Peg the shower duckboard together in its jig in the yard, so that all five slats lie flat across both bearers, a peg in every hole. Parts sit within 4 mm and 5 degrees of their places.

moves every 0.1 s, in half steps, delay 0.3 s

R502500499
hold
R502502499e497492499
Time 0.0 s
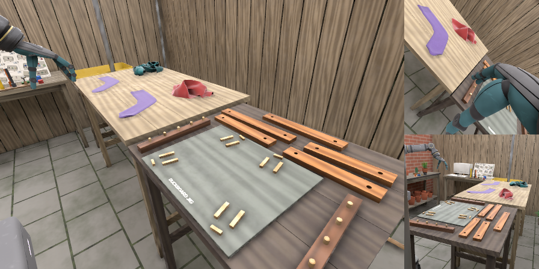C530 R393540403500600500576500565080t513490603i518589604m503590605e365509307

Re492484497
Re489474496
Re488468497
Re488466497
R500498500e489468496
Re490474498
hold
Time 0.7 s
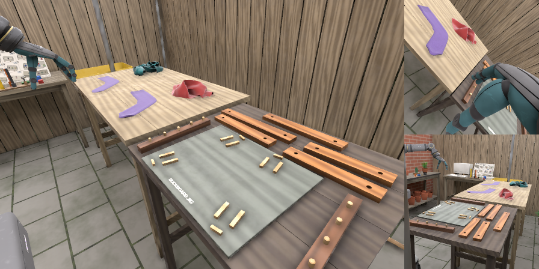C530 R393540403500600500576500565080t513490603i518589604m503590605e364506307

hold
hold
hold
B502501500
B510502498
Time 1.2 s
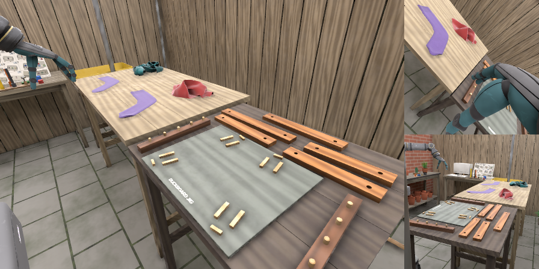C530 R392540403500600500576500565080t513490603i518589604m503590605e362501307

B522505494
B536509491
B547512488
B555514486
B561515485
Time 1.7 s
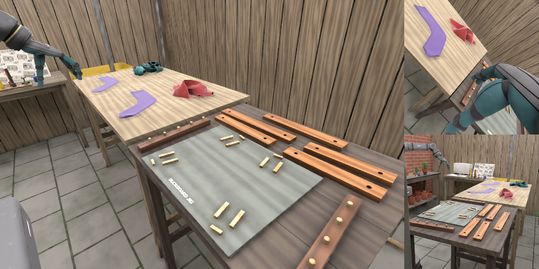C530 R398540408500600500576500564080t513490603i518589604m503590605e365501310

B563515484
B562515484
B557514486
B549512488
B539509490
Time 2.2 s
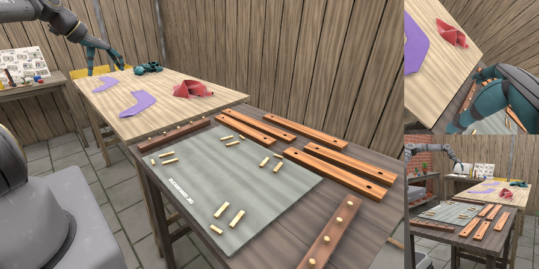C530 R424540433500600500580500560080t513490603i518589604m503590605e385501335

R500498496 B527506493
B513503497
hold
hold
B500500500
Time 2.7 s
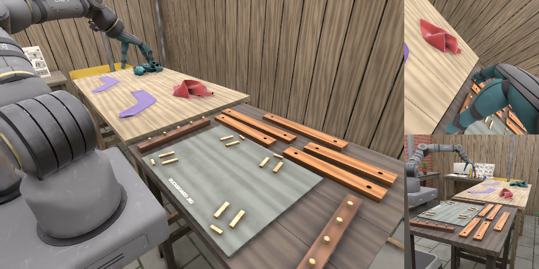C530 R442540449500600500582500557080t513490603i518589604m503590605e402501355

Re515478495
Re529464492
R502500499e541452489
R504500498t500501501i500499501m500498500e543454488
R528506479500490500500t500507501i500493501m500493500e542446471
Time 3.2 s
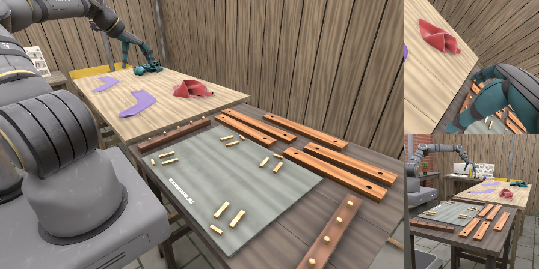C530 R442540449500600500582500557080t513490603i518589604m503590605e403500356

R562518451500478500500t500511501i500488501m500488500e544434450
R591528428500468500500t500514501i500490500m500488500e553428431
R606536417500464500500t500513500i500494499m500488500e566428427
R608538413500462500500t500512500i500493499m500488500
R610538413500462500500t500511500i500490500m500488500
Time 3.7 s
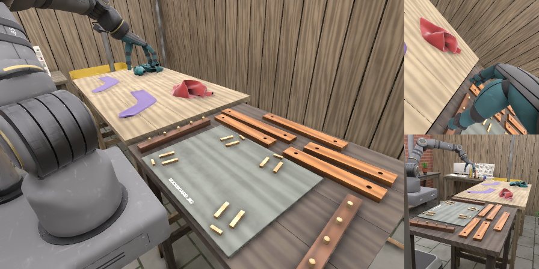C530 R448542445500600500578500563069t513498604i518579607m503581605e411490351

R610540413498462501500t500506500i500489500m500495500
R608540413498464501500t500504500i500496500m500495500
R608538413500464500500t500499500m500499500
R606536412500464500500t500504499i500498499m500497499
R603536411500464500500t500502500i500497500m500499500
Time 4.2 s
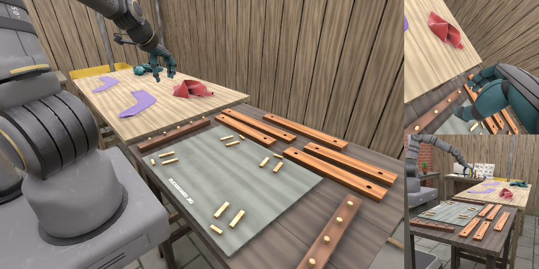C530 R470549427500600500559500581040t513513605i518566606m503566605e427476337

R599536411498464501500t500503500i500497500m500498500
R596534410500464500500t500500501i500499500m500500501
R597534407500462500500
R595532404502462499500t500499500
R595534402504460498500
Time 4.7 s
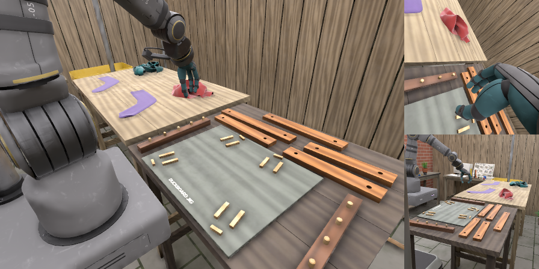C530 R490557409499600499537501593035t513516604i518563605m504563605e445473326

R591534399504462498500m500500499
R591536393501462497500
R587536390501462497500e571536572
R583536385500462500500e586544563
R578536383500462500500e595558563
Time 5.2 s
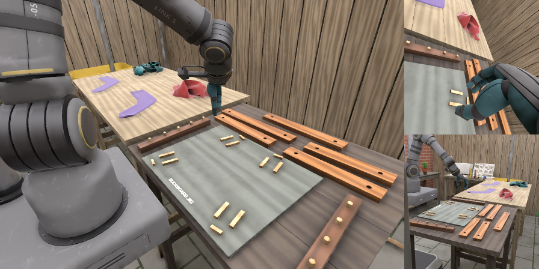C530 R509564389499600500511500599036t513515605i518563605m503564605e447475337

R574536380500464500500e599572562
R572536379500464500500e604584553
R569536378500464500500e609586529
R560534389500468500500e601580511
R549528407500474500500e582582512
